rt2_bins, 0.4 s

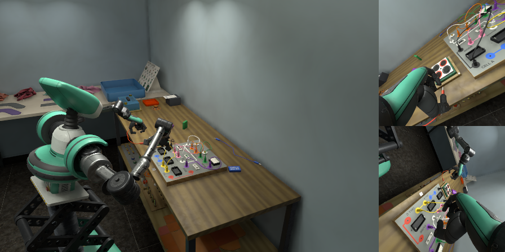R 437 -292 1005, 43 -4 -90, 9 100 0, 13, tips 18 27 106, 18 67 108, 6 44 74, -10 40 66, -21 39 60. L 530 124 905, -2 -5 -100, -96 29 1, 13, tips 17 -27 106, 17 -67 107, 6 -44 74, -10 -40 66, -21 -39 59. Base. Camera -282 -1261 1667, 61 68 -41, 74 -67 0

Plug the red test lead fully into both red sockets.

0 128 128 128 128 128 128 220 128 128 128 128 128 128 128 128 128 128 128 128 128 128 128 133 135 118 109 133 184 222 128 128 128 128 128 128 128 128 128 128 128 128 128 128 128 128 128 128
